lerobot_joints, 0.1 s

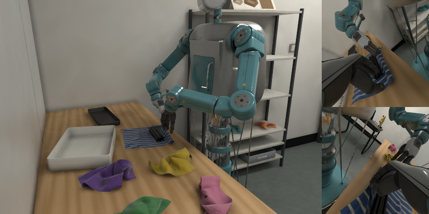R joints 34 41 -66 111 66 -55 -32, 297 -80 54, -9 0 -100, 4 100 0, 0, tips 16 43 122, 22 55 125, 5 52 123. L joints 31 33 -54 109 61 -66 -35, 341 62 82, 0 0 -100, -4 100 0, 35, tips 15 -22 124, 21 -72 125, 4 -72 125. Torso joints 376. Base. Camera 800 1097 532, -36 -89 -29, -92 38 -2
{"right_j1.pos": 33.8, "right_j2.pos": 41.4, "right_j3.pos": -66.5, "right_j4.pos": 111.0, "right_j5.pos": 66.0, "right_j6.pos": -55.2, "right_j7.pos": -32.0, "right_grip.pos": 0, "right_thumb_x.pos": 16.2, "right_thumb_y.pos": 43.3, "right_thumb_z.pos": 122.2, "right_index_x.pos": 21.7, "right_index_y.pos": 54.9, "right_index_z.pos": 124.8, "right_middle_x.pos": 4.7, "right_middle_y.pos": 52.4, "right_middle_z.pos": 123.1, "left_j1.pos": 31.1, "left_j2.pos": 33.3, "left_j3.pos": -54.5, "left_j4.pos": 109.4, "left_j5.pos": 61.3, "left_j6.pos": -65.8, "left_j7.pos": -35.1, "left_grip.pos": 37, "left_thumb_x.pos": 15.3, "left_thumb_y.pos": -21.8, "left_thumb_z.pos": 124.4, "left_index_x.pos": 20.8, "left_index_y.pos": -71.9, "left_index_z.pos": 125.1, "left_middle_x.pos": 4.0, "left_middle_y.pos": -72.2, "left_middle_z.pos": 125.0, "t1.pos": 376.0, "forward.pos": 0.0, "left.pos": 0.0, "turn_left.pos": 0.0}

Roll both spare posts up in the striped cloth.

{"right_j1.pos": 36.3, "right_j2.pos": 39.7, "right_j3.pos": -65.6, "right_j4.pos": 107.9, "right_j5.pos": 70.4, "right_j6.pos": -57.9, "right_j7.pos": -32.1, "right_grip.pos": 0, "right_thumb_x.pos": 18.4, "right_thumb_y.pos": 61.5, "right_thumb_z.pos": 113.9, "right_index_x.pos": 20.1, "right_index_y.pos": 40.2, "right_index_z.pos": 118.4, "right_middle_x.pos": 4.8, "right_middle_y.pos": 48.2, "right_middle_z.pos": 121.0, "left_j1.pos": 31.1, "left_j2.pos": 33.4, "left_j3.pos": -54.5, "left_j4.pos": 109.4, "left_j5.pos": 61.3, "left_j6.pos": -65.8, "left_j7.pos": -35.1, "left_grip.pos": 36, "left_thumb_x.pos": 15.5, "left_thumb_y.pos": -21.8, "left_thumb_z.pos": 124.3, "left_index_x.pos": 20.8, "left_index_y.pos": -71.8, "left_index_z.pos": 125.0, "left_middle_x.pos": 4.1, "left_middle_y.pos": -71.7, "left_middle_z.pos": 124.8, "t1.pos": 376.0, "forward.pos": -0.1, "left.pos": 0.1, "turn_left.pos": 0.0}
